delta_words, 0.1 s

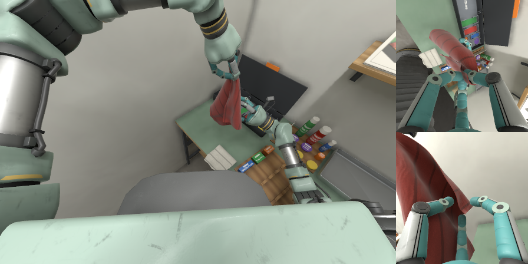R 153 428 440, -84 -26 48, 5 84 54, 38, tips 0 -27 146, 23 13 146, -24 14 146. L 105 263 394, 43 88 18, 51 -40 76, 0, tips 0 10 144, 3 -4 142, -7 -4 143. Base. Head -3 56. Camera 1492, 0 83 55, 100 0 0

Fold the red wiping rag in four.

R close 8t500505500i496498500m503499500 L right 0 open 19t500479486i478515479m525514479 B500500500
